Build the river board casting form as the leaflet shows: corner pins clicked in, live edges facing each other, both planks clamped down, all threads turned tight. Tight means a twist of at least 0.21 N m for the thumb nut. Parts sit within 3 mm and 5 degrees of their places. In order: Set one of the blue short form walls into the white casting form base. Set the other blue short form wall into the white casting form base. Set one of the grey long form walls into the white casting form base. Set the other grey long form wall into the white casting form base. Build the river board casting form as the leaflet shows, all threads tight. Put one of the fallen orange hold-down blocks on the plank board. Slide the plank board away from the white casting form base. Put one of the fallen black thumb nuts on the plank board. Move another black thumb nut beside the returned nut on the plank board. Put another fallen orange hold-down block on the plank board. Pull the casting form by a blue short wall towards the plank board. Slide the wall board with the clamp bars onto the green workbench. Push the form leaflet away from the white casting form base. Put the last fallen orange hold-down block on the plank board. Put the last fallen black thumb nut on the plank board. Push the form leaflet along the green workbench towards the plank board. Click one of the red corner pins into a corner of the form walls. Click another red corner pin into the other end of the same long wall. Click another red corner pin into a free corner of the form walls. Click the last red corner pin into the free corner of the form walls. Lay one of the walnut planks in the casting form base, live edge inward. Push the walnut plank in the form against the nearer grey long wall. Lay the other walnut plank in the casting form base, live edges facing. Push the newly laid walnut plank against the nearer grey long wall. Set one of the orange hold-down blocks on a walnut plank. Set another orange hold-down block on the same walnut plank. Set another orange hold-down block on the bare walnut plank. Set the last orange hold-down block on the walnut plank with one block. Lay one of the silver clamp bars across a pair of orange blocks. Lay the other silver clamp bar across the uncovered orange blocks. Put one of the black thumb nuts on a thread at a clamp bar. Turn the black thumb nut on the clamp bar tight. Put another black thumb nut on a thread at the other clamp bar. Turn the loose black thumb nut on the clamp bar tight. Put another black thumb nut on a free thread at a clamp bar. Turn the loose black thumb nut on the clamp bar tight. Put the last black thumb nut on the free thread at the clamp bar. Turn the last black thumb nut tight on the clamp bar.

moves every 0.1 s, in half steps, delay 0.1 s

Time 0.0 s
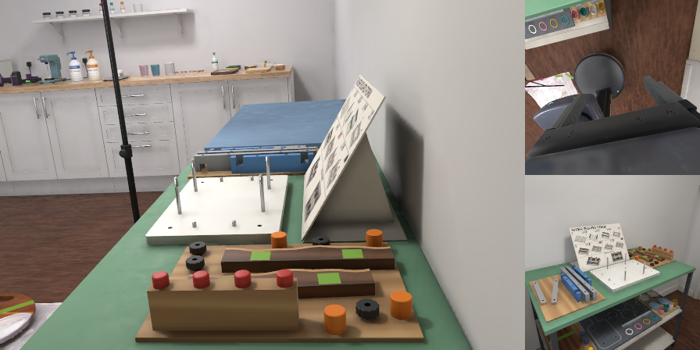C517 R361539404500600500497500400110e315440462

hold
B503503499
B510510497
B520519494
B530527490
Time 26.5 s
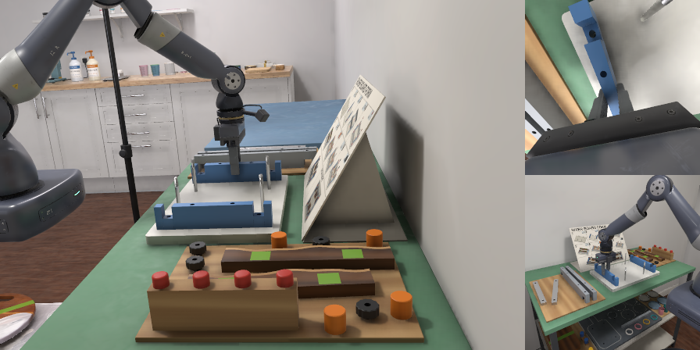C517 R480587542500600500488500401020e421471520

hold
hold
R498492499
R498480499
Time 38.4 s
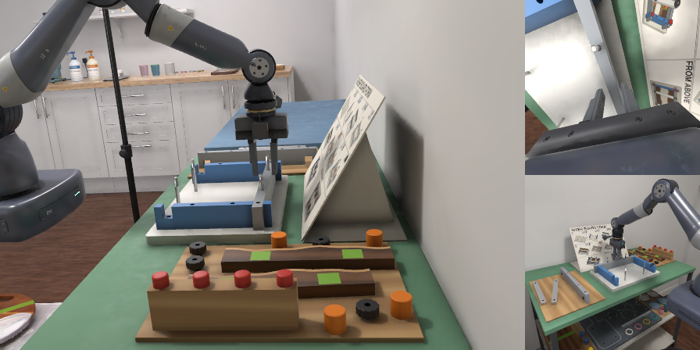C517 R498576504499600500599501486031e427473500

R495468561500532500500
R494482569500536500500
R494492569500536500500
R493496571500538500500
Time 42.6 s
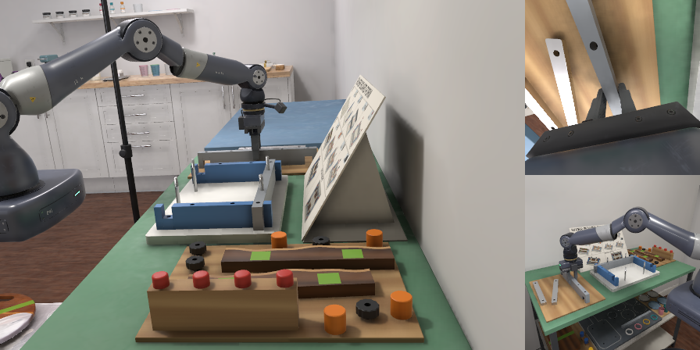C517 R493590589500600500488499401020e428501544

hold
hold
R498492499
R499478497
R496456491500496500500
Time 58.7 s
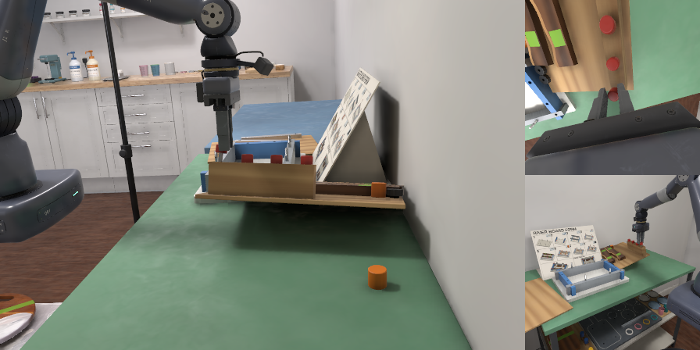C517 R481553469497600494488494401021e409457487

R556524644
R536520620
R521506581
R508502536
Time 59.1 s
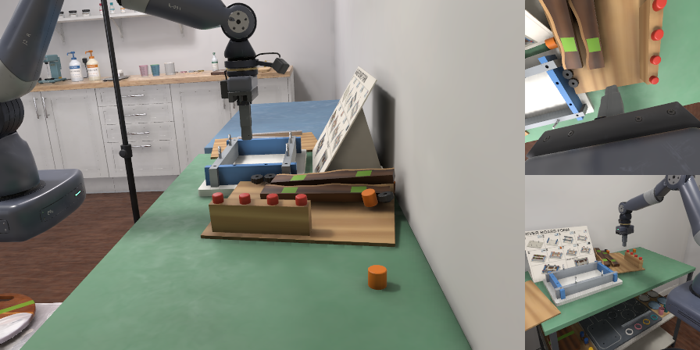C517 R491556498499600498488498401000e415460497

hold
hold
R498498499500500500500
R498498499500498500540
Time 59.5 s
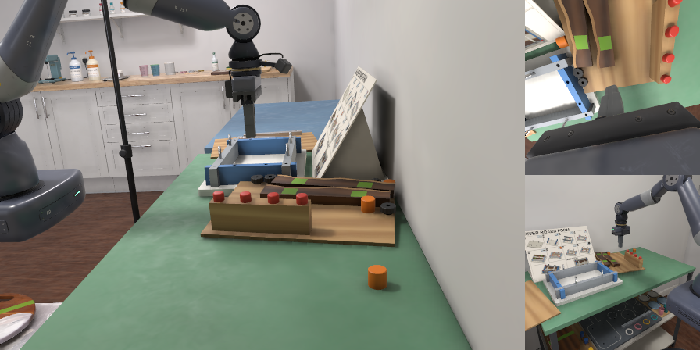C517 R492556502500600499488499401000e416461499

R502498496499492497540
R507496490499486497540
R512492486498476495540
R516492481499468493540
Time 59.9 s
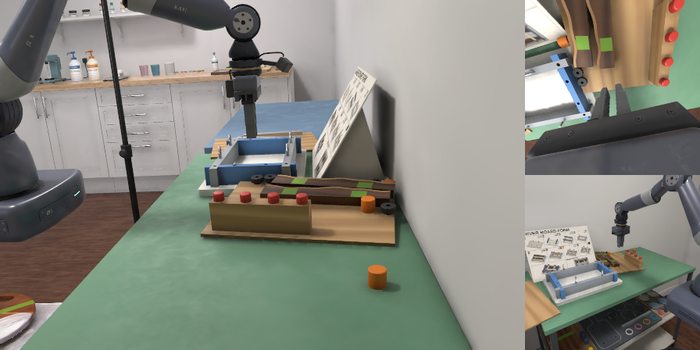C517 R493556502501600499493499400018e416461498

R517492480497466492540
R517492480497466492540
R516492481497464492540
R518492482495466493540
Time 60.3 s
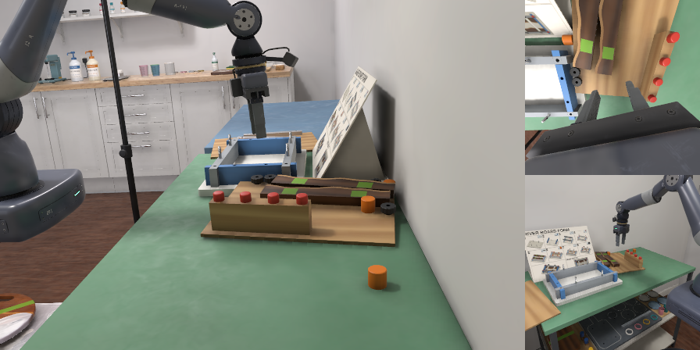C517 R497554498506600498519497402054e416461497

R519492481495466493540
R516492481495466493538
R516490481495466493500
R519490481493464492500
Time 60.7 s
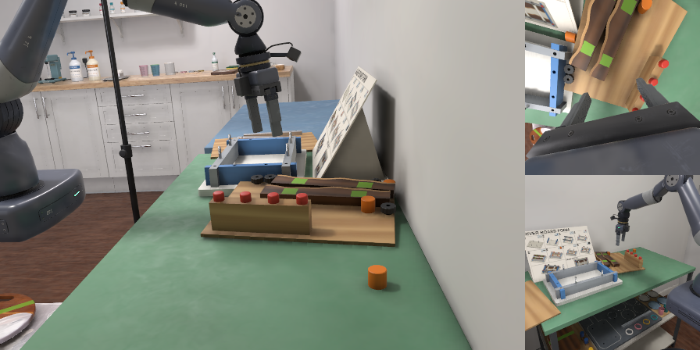C517 R502553494512599497543492410090e416461495

R519492481493466492500
R517492480493466492500
R516490481493466492500
R518490482492466494500
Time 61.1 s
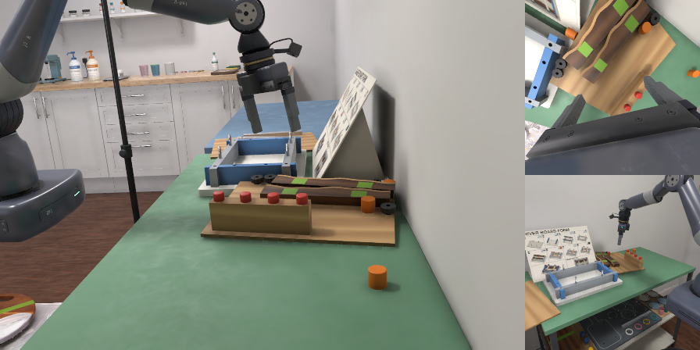C517 R506551490519598497565485426110e416462494

R519490481490466493500
R517492480490466493500
R516492481490468493500
R515492485492472494500
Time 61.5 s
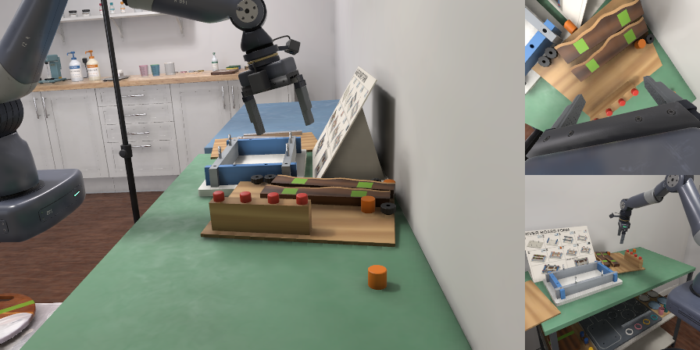C517 R510550486525597496581477446110e417462492

R510494489495480497500
R504496493496488498500
R500498496
R499496497499498497500
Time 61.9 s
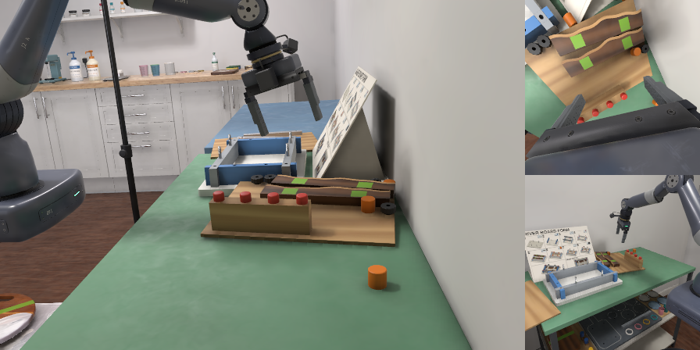C517 R513549483528596496588473461110e417463491

hold
R498498499
hold
hold
R498486499500500500460
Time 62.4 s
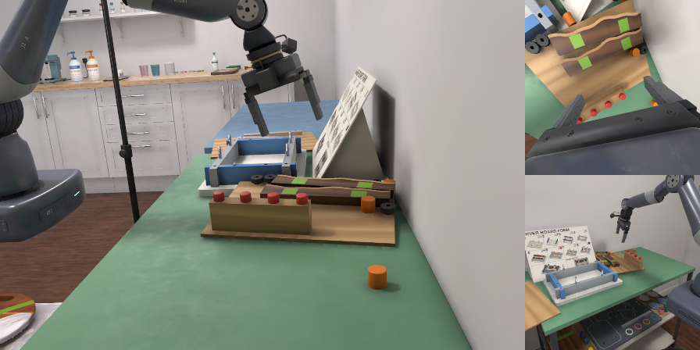C517 R513549483529596496588471462110e417462491

R498476495500502500460
R504474484501510498460
R509482471504518497460
R512498455505526494460
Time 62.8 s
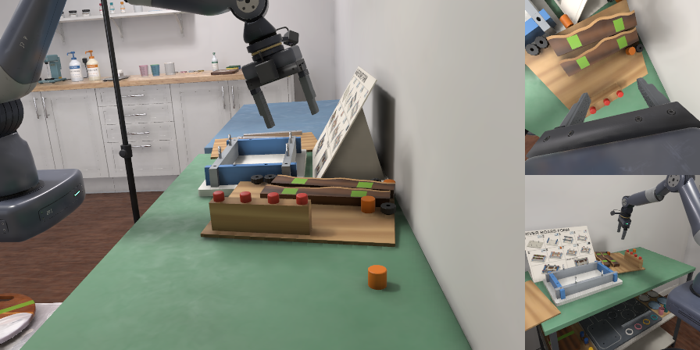C517 R514544481529595495586471457083e416462491

R517514446506532492460
R519524442508536493467
R519528442508536493500
R517528441508534493500
